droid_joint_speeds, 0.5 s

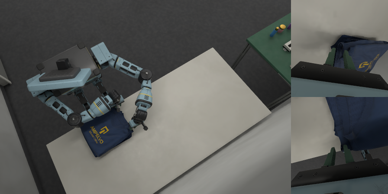R joints 111 -15 -90 84 86 -94 100, 358 159 100, -1 -5 -100, -2 -100 5, 26. L joints 98 40 -70 85 -85 79 41, 574 172 95, 0 -44 -90, 1 -90 44, 26. Torso joints 404. Base. Camera 953 156 1623, -33 14 -93, 52 86 -5

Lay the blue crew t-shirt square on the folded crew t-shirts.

[0.02, 0.03, 0.09, 0.05, 0.00, 0.04, 0.01, 0.76, 0.11, -0.02, -0.04, 0.03, -0.07, 0.14, 0.10, 0.76, 0.000, 0.000, 0.000, 0.000]
